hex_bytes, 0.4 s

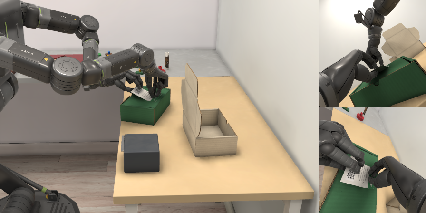R -20 569 1422, 1 100 0, 53 -1 85, 5, tips 15 37 124, 24 57 125, 6 57 125, -10 40 66, -21 39 60. L -89 555 1446, 81 53 -25, -50 85 16, 12, tips 15 -35 124, 24 -62 125, 6 -62 125, -10 -42 58, -22 -41 52. Base. Camera 1455, 0 40 92, 100 -1 0

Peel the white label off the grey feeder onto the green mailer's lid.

800800800800800800F1F8008008007FF80A80C80D8087FF80080080080080080080289C6DE800800800B7C80784F7F580080080080080080080180D82E80580F826800800800
